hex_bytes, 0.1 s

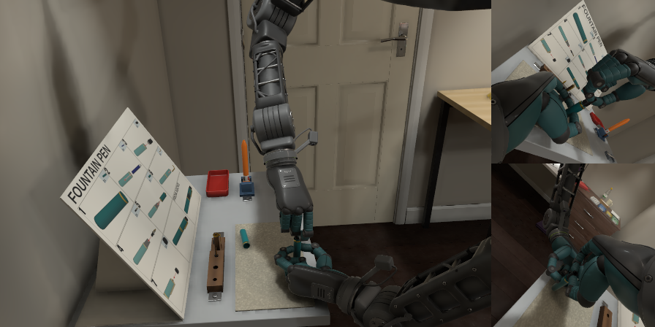R 71 480 643, -3 100 -4, 22 -3 -98, 0, tips 17 34 106, 20 55 108, 6 44 64, -10 42 57. L 70 514 657, -19 0 98, 98 -1 19, 3, tips 18 -33 107, 19 -58 108, 6 -45 63, -10 -43 56. Base. Camera 559, -2 44 90, 100 6 0

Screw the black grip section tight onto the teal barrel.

7FF7F97FF80F7ED9DBFFF800800800800800800800800800800800800800800800800800800FFF800800800800800800800800800800800800800800800
